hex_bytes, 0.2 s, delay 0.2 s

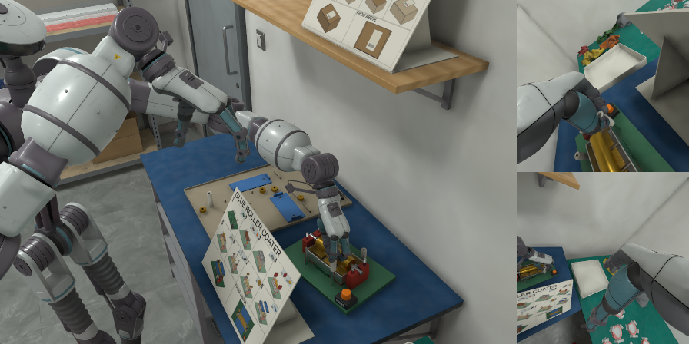R -125 473 809, 0 100 1, 93 0 -38, 119, tips 21 -14 152, 30 130 154, 6 130 155. L 156 968 999, 0 100 -4, -38 4 92, 8, tips 21 -44 153, 30 -71 154, 6 -73 155. Base. Camera 1118, -3 56 83, 100 6 0

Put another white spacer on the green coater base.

80080080080080080000080080080080080080080080080080880A8AD800800800FFF800800800800800800800800800800800800
